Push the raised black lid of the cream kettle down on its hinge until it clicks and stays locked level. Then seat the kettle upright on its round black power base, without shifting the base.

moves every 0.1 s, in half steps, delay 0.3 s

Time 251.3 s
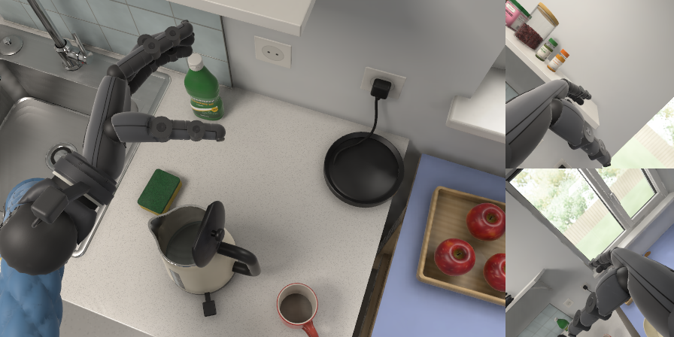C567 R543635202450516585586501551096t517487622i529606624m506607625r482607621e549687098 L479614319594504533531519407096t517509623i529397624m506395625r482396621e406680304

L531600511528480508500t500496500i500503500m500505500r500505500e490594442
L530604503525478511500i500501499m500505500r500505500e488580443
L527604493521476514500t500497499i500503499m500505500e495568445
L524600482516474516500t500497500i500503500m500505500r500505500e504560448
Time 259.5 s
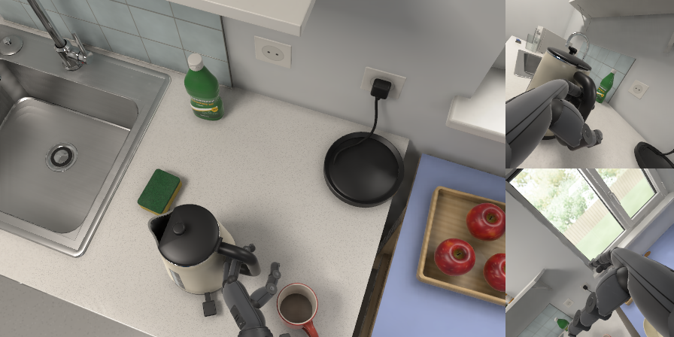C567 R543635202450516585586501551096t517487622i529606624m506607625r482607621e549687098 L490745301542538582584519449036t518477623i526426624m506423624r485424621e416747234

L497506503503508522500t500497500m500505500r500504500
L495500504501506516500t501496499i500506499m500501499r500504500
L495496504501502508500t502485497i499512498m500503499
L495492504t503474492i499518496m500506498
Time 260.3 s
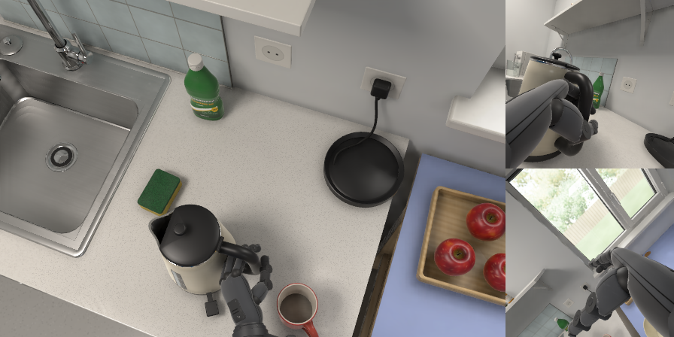C567 R543635202450516585586501551096t517487622i529606624m506607625r482607621e549687098 L489748304538545581571541443006t519459619i525438622m506434623r486434621e412745240

Lt500485493i499510498m500504500r500504500
Lt501482492i499511497
Lt501479490i499514495m500505499r500502500
Lr500503500
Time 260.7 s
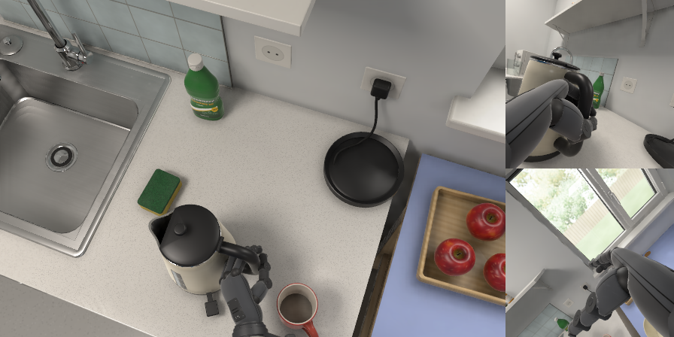C567 R543635202450516585586501551096t517487622i529606624m506607625r482607621e549687098 L489748304538545581572540443000t520458619i525441622m506441621r486439621e412745240

Lt500479490i499514496
Lm500502500r500502500
hold
L499492498502502506500
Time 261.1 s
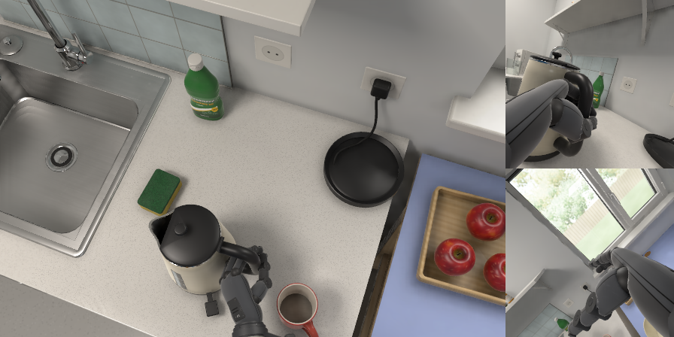C567 R543635202450516585586501551096t517487622i529606624m506607625r482607621e549687098 L489748304539545580572540443000t520457619i525443621m506446621r486441621e412745240

L500482500504504505500
L503464501508506504500t500477488
L503446503510508505500
L503440503509508508500
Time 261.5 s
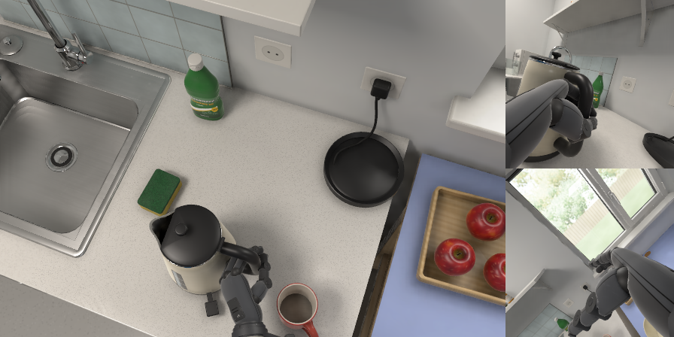C567 R543635202450516585586501551096t517487622i529606624m506607625r482607621e549687098 L489747304539546580571540442000t520458620i524443622m506447621r486442621e412745240

L503438501509508510500e496494528
L502450499507508510500
L499470498506504511500
L499484498t496476488i499512496
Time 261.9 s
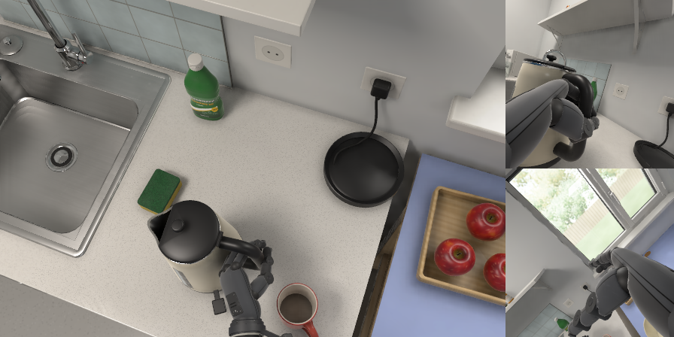C567 R543635202450516585586501551096t517487622i529606624m506607625r482607621e549687098 L490738305545541580569542440000t522459620i524444622m506447621r487443621e410745243

L499488496
hold
L497492497502500514500
Lt495476488i499511496
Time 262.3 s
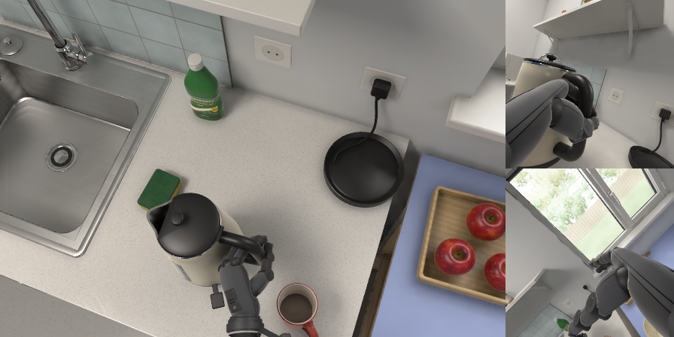C567 R543635202450516585586501551096t517487622i529606624m506607625r482607621e549687098 L491733305547539579567543439000t522459620i524443622m506447621r487443621e410744246

L497492497502500514500
L498492494502502514500
hold
L497492497504500511500
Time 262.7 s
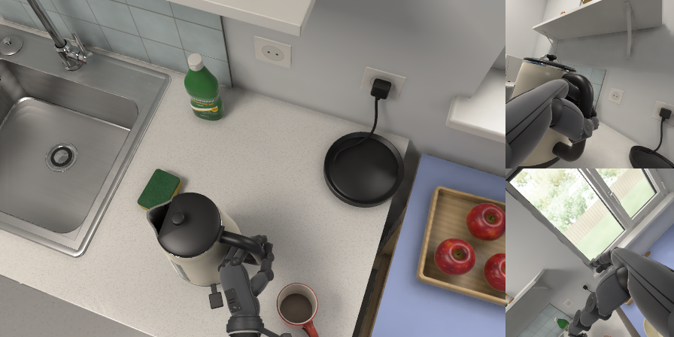C567 R543635202450516585586501551096t517487622i529606624m506607625r482607621e549687098 L491734306546540579566545439000t522459620i524444622m506447621r487443621e410744246

hold
Lt494476488
L499492496502500512500
L503492497502502512500
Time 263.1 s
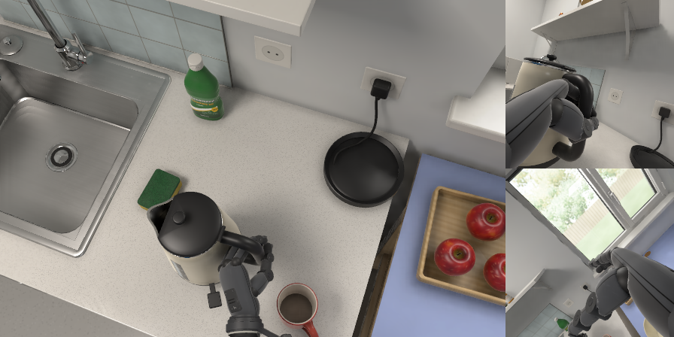C567 R543635202450516585586501551096t517487622i529606624m506607625r482607621e549687098 L491734305546540579565546439000t521459620i524444622m506447621r487443621e409744246

L508492499502506512500
L521492506501512510500
L531492511501516510500
L538492515501522510500
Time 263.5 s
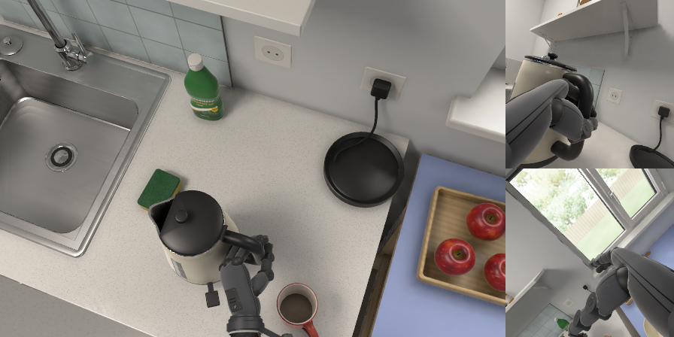C567 R543635202450516585586501551096t517487622i529606624m506607625r482607621e549687098 L492734306546541579564547438000t519459620i524444622m506447621r487443621e410744246

L543492516501526510500e501486537
L545492517501526510500e503484541
L545490517501526510500e506484540
L545490517501526510500e506484540
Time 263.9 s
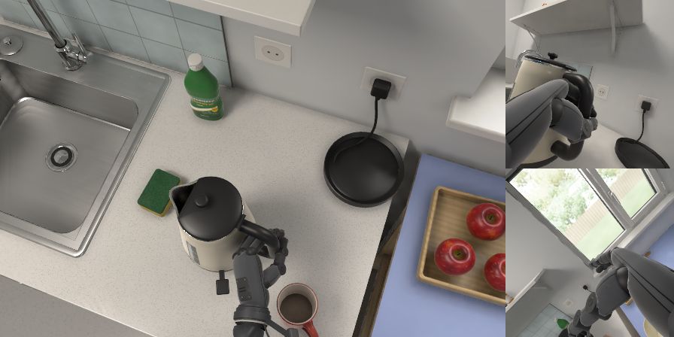C567 R543635202450516585586501551096t517487622i529606624m506607625r482607621e549687098 L500734309557541571555546430000t519459620i524444622m506447621r487443621e410743250

L545492517503526510500e507484542
L545490517503526510500e510482543
L546490519503526510500e512480543
L546488519504526507500e513478542
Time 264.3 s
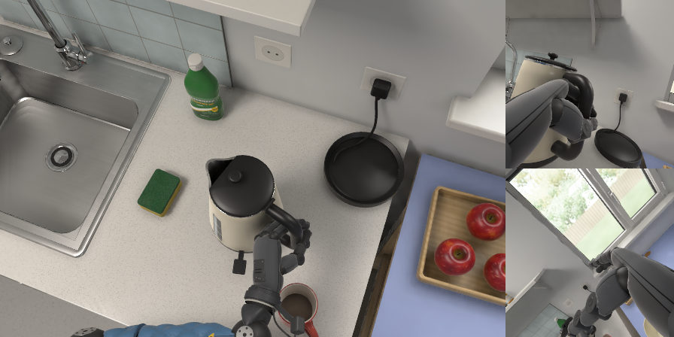C567 R543635202450516585586501551096t517487622i529606624m506607625r482607621e548687098 L511734313569543558539545420000t519459620i524444622m506447621r487443621e411740258

L546488519505524509500e514476544
L548488518505526509500e518474543
L548488518504526507500t495476488i499510497e519474540
L546488519504526507500e521474539
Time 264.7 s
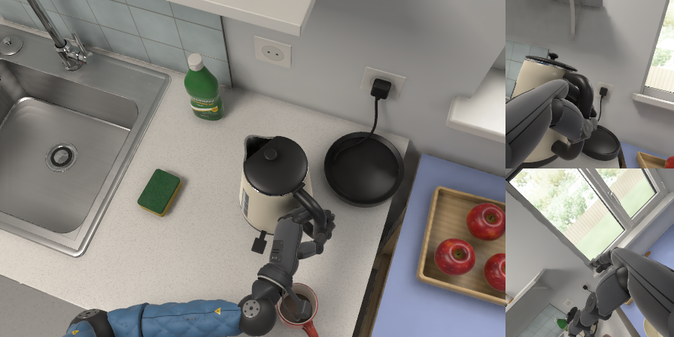C567 R543635202450516585586501551096t517487622i529606624m506607625r482607621e549687098 L523735317579543542523543413000t519459620i524444622m506447621r487443621e413736265

L546488519506526506500e524472541
L546486519508524506500e529470539
L548486518508524506500e532470536
L548486518506526506500e538470532
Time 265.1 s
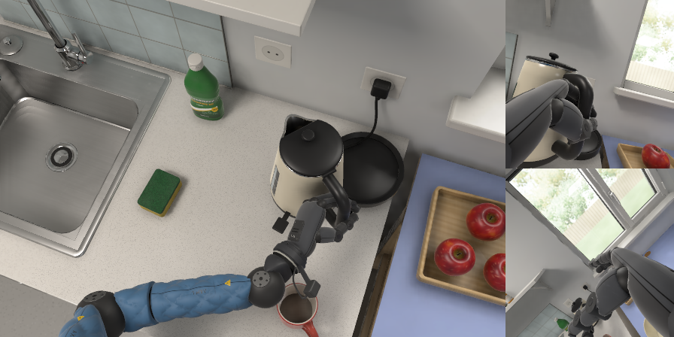C567 R543635202450516585586501551096t517487622i529606624m506607625r482607621e549687098 L534735322586544525505541409000t518459620i524443622m506447621r487443621e417732273

L547486521506526506500e541470531
L546484519508524506500e545470528
L541484516509522503500e545470523
L531484511509516503500e539476517
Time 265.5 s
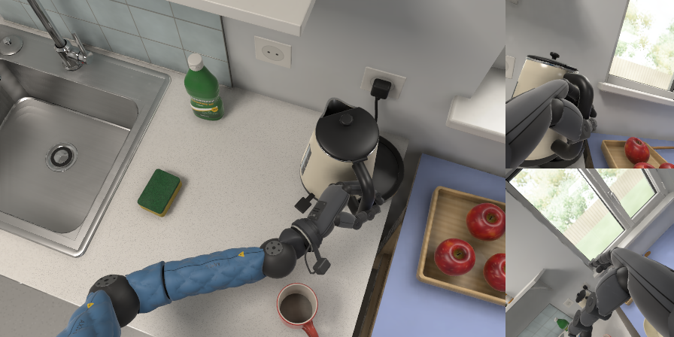C567 R543635202450516585586501551096t517487622i529606624m506607625r482607621e549687098 L546736326589545507487540409000t518459620i524443622m506447621r487443621e424727279

L519484507509510503500e531484511
L511490501509506503500e523494501
L504496501e519502494
L501500497e516506491
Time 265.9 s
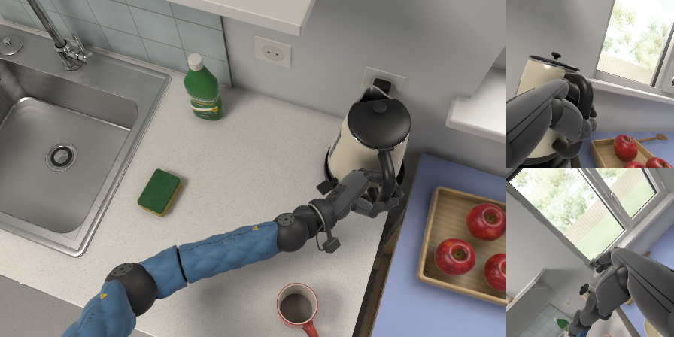C567 R543635202450516585586501551096t517487622i529606624m506607625r482607621e549687098 L554736329589545494474539412000t517459620i524443622m506447621r487443621e432722283

L499500498513500500500e514506491
L497494497515500500500e509504495
L497492497513500500500e508502498
Le508500499
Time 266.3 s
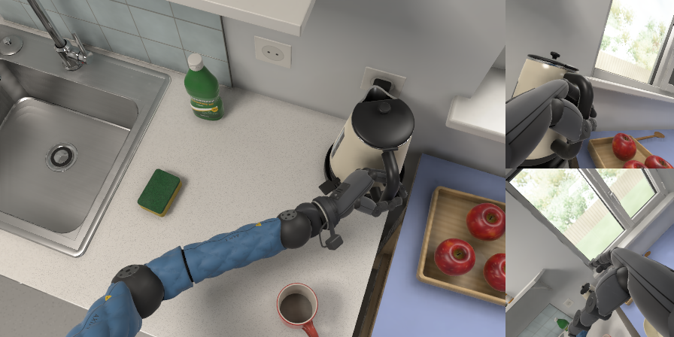C567 R543635202450516585586501551096t517487622i529606624m506607625r482607621e549687098 L556737330589545492473539412000t517459620i524443622m506447621r487443621e435722282

Le506500500
Le506498500
Le506498500
hold
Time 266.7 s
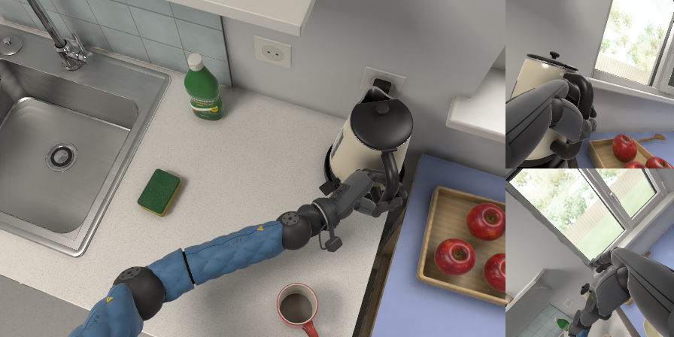C567 R543635202450516585586501551096t517487622i529606624m506607625r482607621e549687098 L556738330590543493474541412000t517459620i524443622m506447621r487443621e435722281

hold
hold
L496494495
L496498493
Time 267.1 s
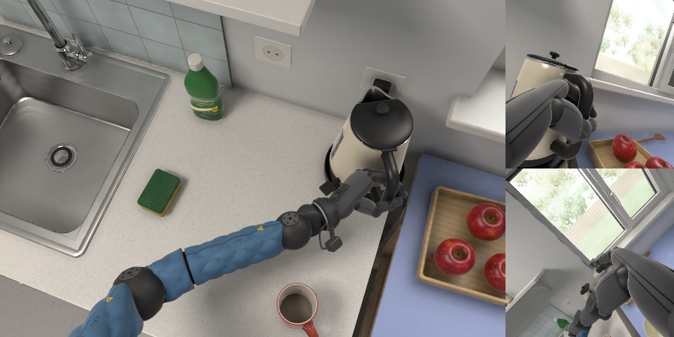C567 R543635202450516585586501551096t517487622i529606624m506607625r482607621e549687098 L556738330590543493474540412000t517459620i524443622m506447621r487443621e436722281

L496504493509500501500
L496506495
L497508497
L497508497
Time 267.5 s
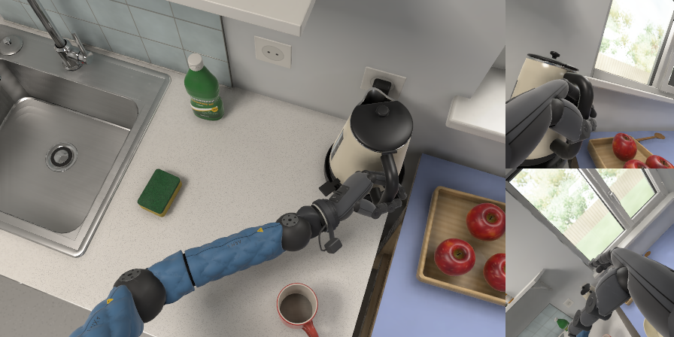C567 R543635202450516585586501551096t517487622i529606624m506607625r482607621e549687098 L556739329590543493474541412000t517459620i524443622m506447621r487443621e436723281

L497506497
L497502499
L496498499
hold
